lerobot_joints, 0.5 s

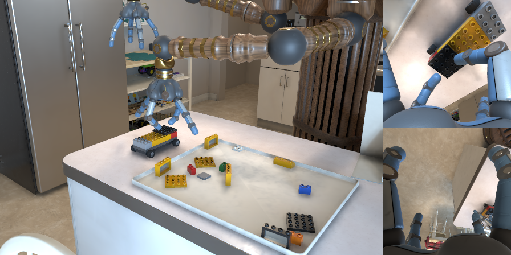R joints 51 106 -84 83 105 -98 -56, 751 -351 1233, 0 0 -100, 0 100 0, 195, tips 0 -110 179, 109 0 179, 0 109 179, -109 0 179. L joints 31 88 -94 86 87 -86 -96, 766 126 989, 1 1 -100, 87 49 2, 45, tips 0 32 166, 142 0 161, 0 -33 164, -143 0 160. Torso joints 349. Base. Camera 1128 1309 1439, -35 -87 -35, -93 37 1
{"right_j1.pos": 50.5, "right_j2.pos": 105.8, "right_j3.pos": -83.8, "right_j4.pos": 82.9, "right_j5.pos": 104.9, "right_j6.pos": -97.7, "right_j7.pos": -55.8, "right_grip.pos": 100, "right_thumb_x.pos": 0.0, "right_thumb_y.pos": -109.6, "right_thumb_z.pos": 178.9, "right_index_x.pos": 109.4, "right_index_y.pos": 0.0, "right_index_z.pos": 179.0, "right_middle_x.pos": 0.0, "right_middle_y.pos": 109.4, "right_middle_z.pos": 179.0, "right_ring_x.pos": -109.4, "right_ring_y.pos": 0.0, "right_ring_z.pos": 179.0, "left_j1.pos": 31.1, "left_j2.pos": 87.7, "left_j3.pos": -93.9, "left_j4.pos": 85.8, "left_j5.pos": 86.8, "left_j6.pos": -85.7, "left_j7.pos": -95.9, "left_grip.pos": 23, "left_thumb_x.pos": 0.0, "left_thumb_y.pos": 31.6, "left_thumb_z.pos": 166.1, "left_index_x.pos": 142.0, "left_index_y.pos": 0.0, "left_index_z.pos": 160.9, "left_middle_x.pos": 0.0, "left_middle_y.pos": -32.8, "left_middle_z.pos": 164.3, "left_ring_x.pos": -143.1, "left_ring_y.pos": 0.0, "left_ring_z.pos": 160.3, "t1.pos": 349.3, "forward.pos": 0.0, "left.pos": 0.0, "turn_left.pos": 0.0}

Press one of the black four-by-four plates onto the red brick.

{"right_j1.pos": 50.5, "right_j2.pos": 105.8, "right_j3.pos": -83.8, "right_j4.pos": 82.9, "right_j5.pos": 104.9, "right_j6.pos": -97.7, "right_j7.pos": -55.8, "right_grip.pos": 100, "right_thumb_x.pos": 0.0, "right_thumb_y.pos": -109.6, "right_thumb_z.pos": 178.9, "right_index_x.pos": 109.4, "right_index_y.pos": 0.0, "right_index_z.pos": 179.0, "right_middle_x.pos": 0.0, "right_middle_y.pos": 109.4, "right_middle_z.pos": 179.0, "right_ring_x.pos": -109.4, "right_ring_y.pos": 0.0, "right_ring_z.pos": 179.0, "left_j1.pos": 31.1, "left_j2.pos": 87.1, "left_j3.pos": -93.8, "left_j4.pos": 85.0, "left_j5.pos": 87.2, "left_j6.pos": -85.8, "left_j7.pos": -96.7, "left_grip.pos": 12, "left_thumb_x.pos": 0.0, "left_thumb_y.pos": 25.5, "left_thumb_z.pos": 162.9, "left_index_x.pos": 145.7, "left_index_y.pos": 0.0, "left_index_z.pos": 157.6, "left_middle_x.pos": 0.0, "left_middle_y.pos": -18.3, "left_middle_z.pos": 163.0, "left_ring_x.pos": -146.3, "left_ring_y.pos": 0.0, "left_ring_z.pos": 157.4, "t1.pos": 349.3, "forward.pos": 0.1, "left.pos": 0.0, "turn_left.pos": 0.0}
